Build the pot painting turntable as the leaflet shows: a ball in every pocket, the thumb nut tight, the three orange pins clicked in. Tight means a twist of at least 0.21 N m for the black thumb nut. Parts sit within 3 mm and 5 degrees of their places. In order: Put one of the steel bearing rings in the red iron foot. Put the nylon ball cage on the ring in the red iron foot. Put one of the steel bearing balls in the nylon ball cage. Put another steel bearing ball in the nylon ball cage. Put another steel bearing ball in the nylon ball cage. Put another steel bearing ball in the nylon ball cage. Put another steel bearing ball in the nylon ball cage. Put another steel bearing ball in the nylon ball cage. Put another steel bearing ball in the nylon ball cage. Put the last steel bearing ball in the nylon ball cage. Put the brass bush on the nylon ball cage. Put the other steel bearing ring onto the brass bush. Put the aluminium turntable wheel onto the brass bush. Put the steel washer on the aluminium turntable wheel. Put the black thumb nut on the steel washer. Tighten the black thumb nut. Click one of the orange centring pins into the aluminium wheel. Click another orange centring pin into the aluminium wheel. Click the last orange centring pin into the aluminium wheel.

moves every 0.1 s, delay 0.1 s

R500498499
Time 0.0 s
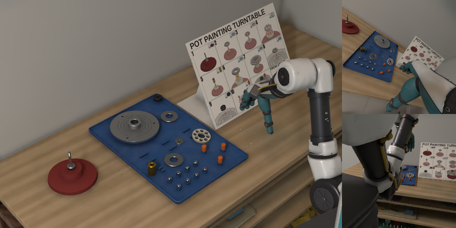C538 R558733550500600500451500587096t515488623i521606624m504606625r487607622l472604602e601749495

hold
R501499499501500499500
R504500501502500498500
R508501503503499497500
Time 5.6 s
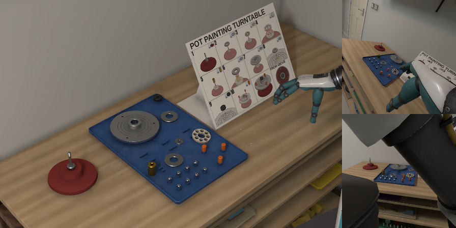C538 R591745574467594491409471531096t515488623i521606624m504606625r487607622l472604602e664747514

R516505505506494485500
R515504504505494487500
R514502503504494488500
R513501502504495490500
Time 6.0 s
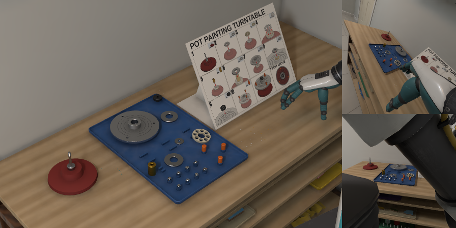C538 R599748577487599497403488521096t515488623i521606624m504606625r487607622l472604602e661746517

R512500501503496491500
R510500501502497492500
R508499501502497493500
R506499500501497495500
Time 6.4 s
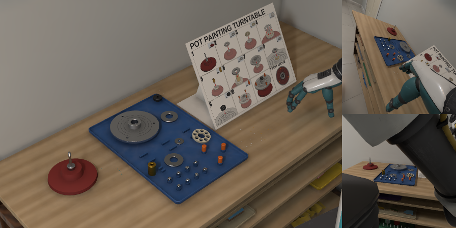C538 R603748578496600499401497517096t515488623i521606624m504606625r487607622l472604602e658745518

R505498499501498497500
R503498499501499498500
hold
hold
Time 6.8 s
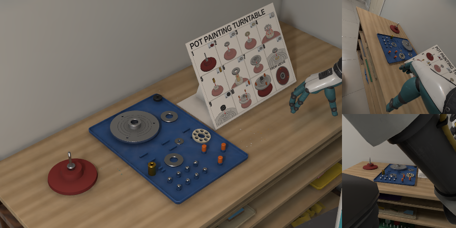C538 R604748578500600500401500515096t515488623i521606624m504606625r487607622l472604602e658744519

hold
hold
hold
R499497497
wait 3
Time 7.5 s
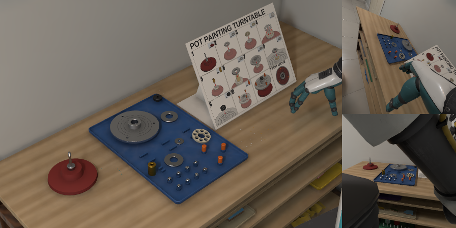C538 R604748577500600500401500515096t515488623i521606624m504606625r487607622l472604602e658745519

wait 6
Ri499500500m500493500r500499500
Ri497500500m500467494r500480501l501492504
Ri495500500m501444473r501448487l503463506
Ri495500500m502448456r502437457l507439486
Rm502470460r502456447l507444457
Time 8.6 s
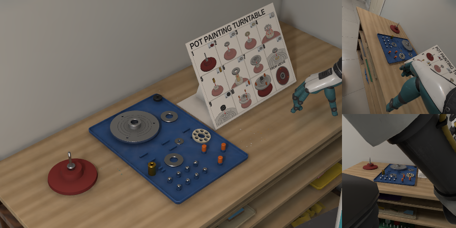C538 R604748577500600500401500515080t515488623i517605624m505561611r488570617l473581609e658745519

Rm501491477r502484459l505472452
Rm501497492r501498486l501496471
Rm500500494r500500498l500501493
Rr500500498l500500498
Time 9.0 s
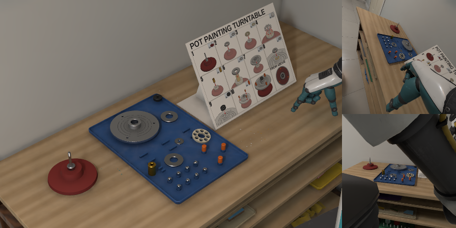C538 R604748577500600500401500515071t515488623i515605624m506543578r490540569l479539562e658745519

Rr500501496l500500498
R499502499l500500498
R499510499499500499500e501509501
R500519499e503519502
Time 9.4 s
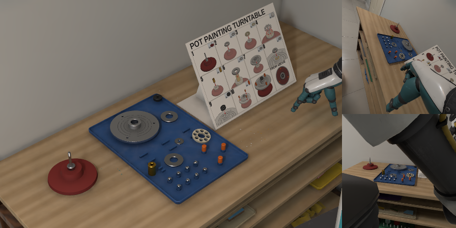C538 R604749578500600500401500515072t515488623i515605624m506544574r490540566l479539560e658746518

R500525499e506526503
R500522499e508525504
R499515499e508521506
R499504498501500501500
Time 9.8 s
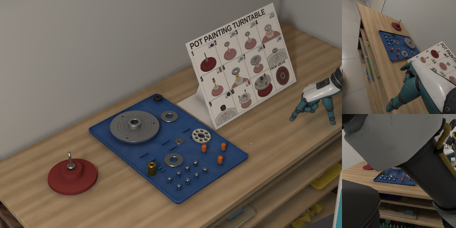C538 R604759578501600499401501515072t515488623i515605624m506544574r490540566l479539560e660755520

R499497498
hold
hold
hold
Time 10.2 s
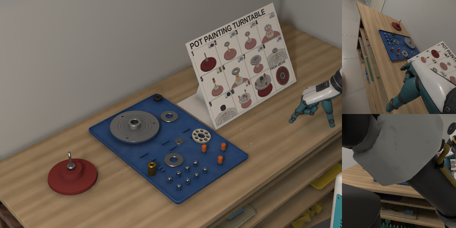C538 R604759577500600500401500515072t515488623i515605624m506544574r490540566l479539560e660756520

hold
hold
hold
B502503503
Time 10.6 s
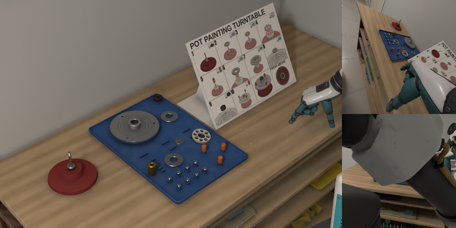C538 R604759577500600500401500515072t515488623i515605624m506544574r490540566l479539560e660756520

B506511510
B511523520
B515534529
B520543537
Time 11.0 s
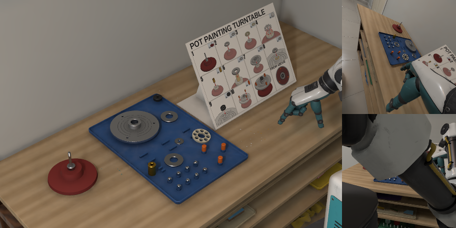C538 R588759576499600500400499510072t515488623i515605624m506544574r490540566l479539560e646756522

B524551545
B526557550
B526560552
B526560552
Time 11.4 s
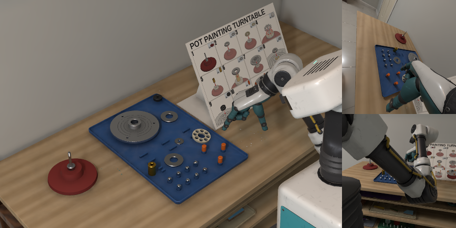C538 R536759568500600499400500494072t515488623i515605624m506544574r490540566l479539560e608756524

B526559551
B524554547
B521547541
B518538534
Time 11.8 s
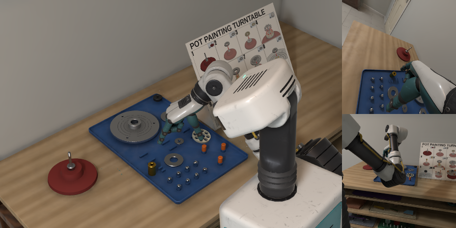C538 R498759555500600500402500482072t515488623i515605624m506544574r490540566l479539560e571756520

B513528525
B508517515
hold
hold
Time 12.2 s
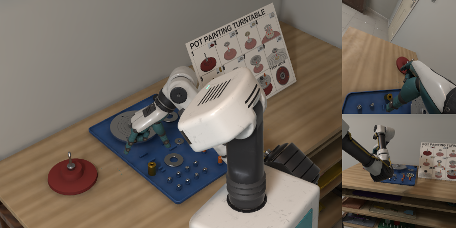C538 R484759549500600500403500477072t515488623i515605624m506544574r490540566l479539560e558756517

hold
hold
hold
hold
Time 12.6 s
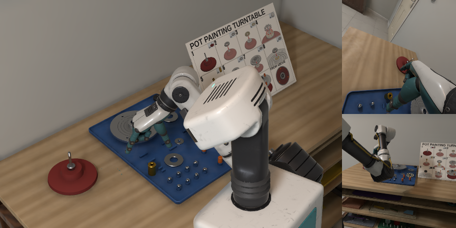C538 R484759549500600499403500477072t515488623i515605624m506544574r490540566l479539560e558756517

R500498499
hold
hold
hold
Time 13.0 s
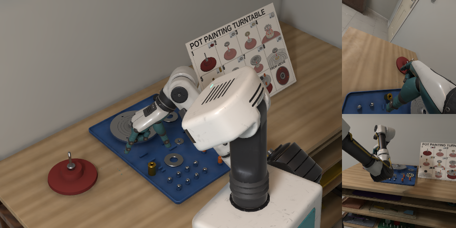C538 R484759550500600500403500477072t515488623i515605624m506544574r490540566l479539560e558756517

hold
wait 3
R500498504499504501500t500508502i500486502
R500499509499508501500t500512501i500483498
R501499516498514502500t500512501i500484496
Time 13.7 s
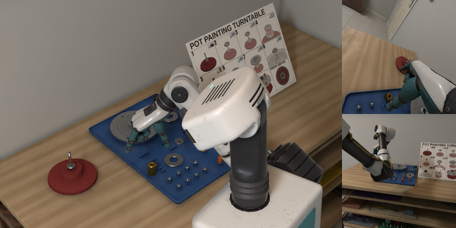C538 R484759552499600498401499484055t515497625i515590624m506544574r490540566l479539560e559756518

R501499519497517503500t500510498i500491491
R501499522497519503500t500509493i500495492
R501500523497520503500t500509493i500499499
R500500523497520503500t500512501i500491499m500500499r500500499l500501499
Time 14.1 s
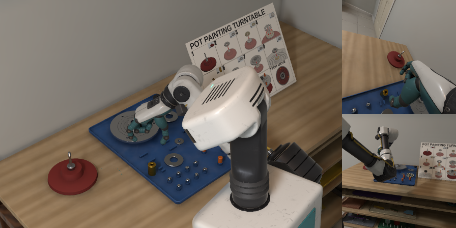C538 R484760560495600495400495506041t516508619i515584616m506544574r490540566l479539560e562754519

R501500523497520503500t500498503i500500499m500500501r500499500
R501499523497520503500t500500496m500500501r500500501
R501499523497520503500t500503496i500500501m500499500r499500500
R501499522497520504500t500515494i501488499m500500497r500500497l500500498
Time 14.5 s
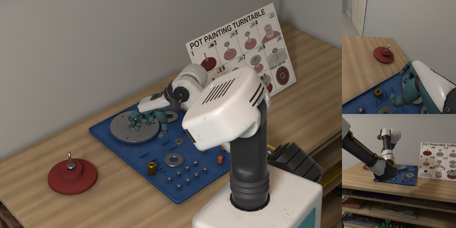C538 R484760570488599492407492536035t515513618i515581616m506543574r490540566l479540559e564754520

R501499522497520503500t500499496i500501499m500500499r500501500l500499501
R501500522497520503500t500500499i500499499r501500500l500499500
R500500522497520503500t500502500i500498499m500500498r500501498l501500499
R500500522497520503500t500496499i500504500m500500501r500500501l501500501
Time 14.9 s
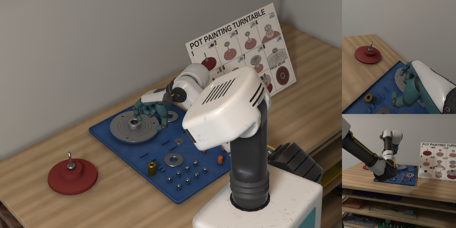C538 R484761578482598491419491557030t515515616i515578615m506544573r490540565l478539559e562754519

R501499523497520503500t500495498
R501499523497520503500r500500502
R501499522497520503500
R501499522497520503500
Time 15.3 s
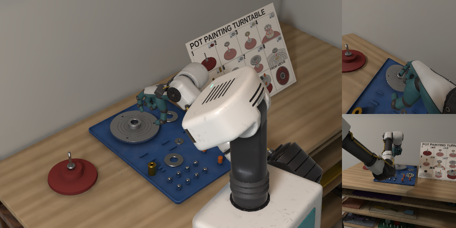C538 R484761588476597492437491577037t515511614i515583615m506544574r490540566l479539560e558754519

R501499522498520503500
R500500522497520503500
R500499522497520503500
R501500522497520503500
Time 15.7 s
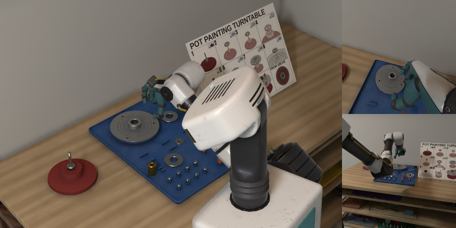C538 R484761597470595494461493592038t515510614i515583615m506544574r490541566l479539560e552753519

R501499522497520503500
R501499521497520503500
R500499521497520502500
R501499521497520502500
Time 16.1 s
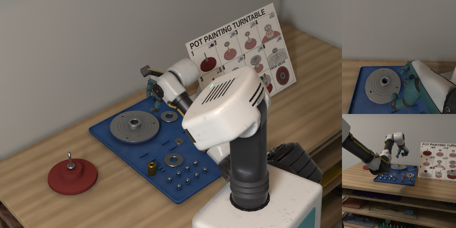C538 R484762607465594499487497599038t515510614i515583615m506544574r490541566l479539560e545751520

R500499520498519502500
R501499516498515502500
R500499510499511502500
R501498505
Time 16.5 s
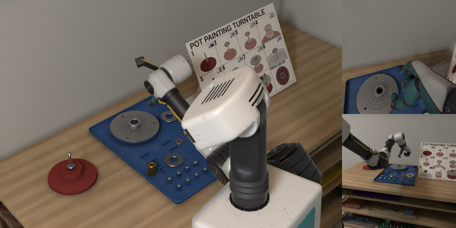C538 R484762614463593503509500600038t515510614i515583615m506544574r490541566l479539560e538747522

hold
hold
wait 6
R505507504500499500500
R511518509500498500500
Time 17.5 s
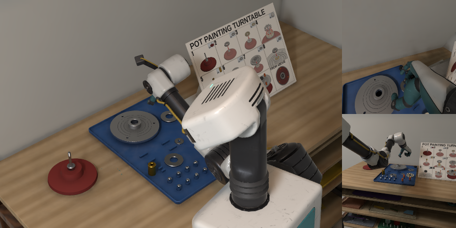C538 R484762614463593504510500600038t515510614i515583615m506544574r490541566l479539560e538746522

R518529514500497500500
R520533516500497500500
R520533515500498500500
R517531513
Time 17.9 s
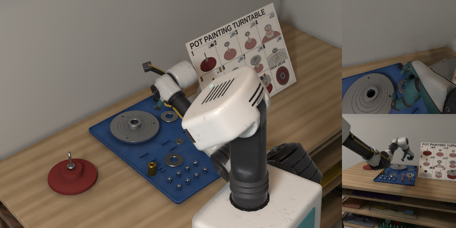C538 R491774621463593502506500600038t515510614i515583615m506544574r490541566l479539560e543746523

R514527510
R511521508
R507512504501500500500
hold
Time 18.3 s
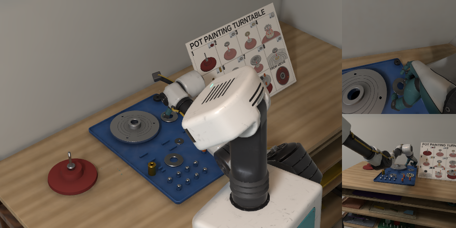C538 R496786625463593502505500600038t515510614i515583615m506544574r490541566l479539560e544746524

hold
hold
hold
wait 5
R502504500
